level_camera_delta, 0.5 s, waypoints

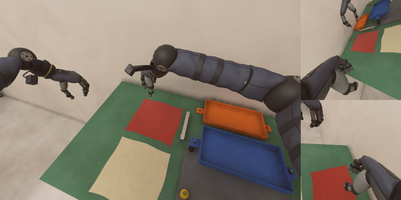R -10 387 450, 0 100 0, -37 0 93, 38, tips 15 20 124, 21 73 125, 4 73 125, -12 74 122, -28 76 109. L -325 424 458, 0 100 0, -89 0 -45, 38, tips 15 -20 124, 21 -74 126, 4 -73 126, -13 -74 122, -27 -76 109. Base. Head 3 45. Camera 617, 0 71 71, 100 0 0

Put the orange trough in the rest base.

R500500500500500500499t500500500i500500500m500500500r500500500l500499500 L500500500501501500501t500500500i500500500m500500500r500500500l500501500 B500500324
